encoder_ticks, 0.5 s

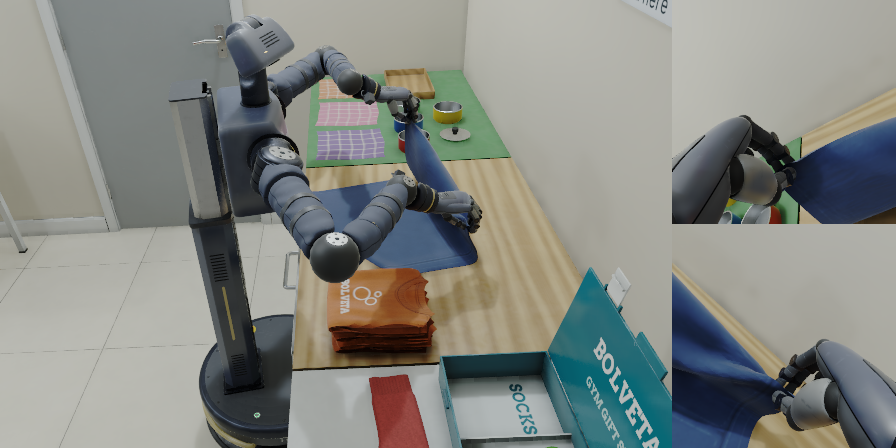R joints 69 80 -78 134 26 -56 71, 514 -285 240, 39 1 -92, 92 4 39, 2, tips 17 44 121, 21 62 126, 4 60 125, -13 55 122, -28 57 109. L joints 97 47 -83 137 -139 95 -92, 496 139 345, 40 2 -92, -92 -4 -40, 0, tips 17 -44 122, 21 -59 126, 4 -57 124, -12 -52 122, -27 -54 110. Torso joints 613. Base. Camera 20 -1412 1052, 13 82 -55, 98 -18 -5
2839,2954,1163,3571,2346,1415,2859,2,17,44,121,21,62,126,4,60,125,-13,55,122,-28,57,109,3147,2588,1104,3611,467,3133,996,0,17,-44,122,21,-59,126,4,-57,124,-12,-52,122,-27,-54,110,613,0,0,2048

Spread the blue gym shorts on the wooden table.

2838,2956,1163,3574,2346,1413,2860,0,19,68,109,20,43,118,5,51,121,-13,55,122,-28,56,109,3150,2587,1107,3614,472,3139,998,0,19,-68,109,20,-40,118,5,-49,121,-12,-52,122,-27,-55,110,613,0,0,2048
